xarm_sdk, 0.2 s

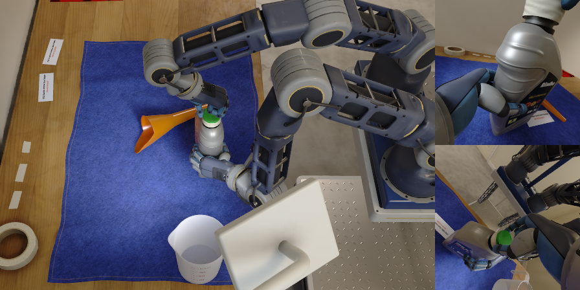R 681 28 258, -1 0 -100, -100 -5 1, 20, tips 14 18 105, 12 63 105, 5 38 53, -9 36 47. L 679 29 111, 10 -90 -42, -99 -11 -1, 53, tips 17 -6 104, 19 -72 105, 4 -72 105, -10 -72 102. Camera 732 769 1250, -5 -55 -83, -100 2 5
right.set_servo_cartesian([680.9, 27.5, 257.7, 179.6, 0.0, -87.0])
right.set_gripper_position(213)
right.move_thumb(13.6, 17.7, 104.9)
right.move_index(12.2, 63.0, 105.1)
right.move_middle(5.5, 37.9, 52.8)
right.move_ring(-8.6, 36.0, 46.8)
left.set_servo_cartesian([679.4, 29.4, 110.9, -178.4, -65.1, -85.2])
left.set_gripper_position(560)
left.move_thumb(17.0, -6.2, 104.5)
left.move_index(19.4, -71.8, 105.2)
left.move_middle(4.5, -72.0, 104.9)
left.move_ring(-9.8, -71.9, 101.7)

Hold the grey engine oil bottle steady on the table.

right.set_servo_cartesian([681.0, 28.4, 259.0, 179.8, -0.1, -87.0])
right.set_gripper_position(51)
right.move_thumb(15.7, 52.9, 90.5)
right.move_index(17.5, 31.9, 93.2)
right.move_middle(5.5, 37.4, 53.4)
right.move_ring(-8.6, 35.6, 47.1)
left.set_servo_cartesian([679.1, 28.8, 106.8, -180.9, -64.7, -83.0])
left.set_gripper_position(404)
left.move_thumb(19.4, -59.5, 82.4)
left.move_index(17.7, -40.6, 98.4)
left.move_middle(4.3, -55.1, 102.1)
left.move_ring(-10.4, -64.6, 101.4)
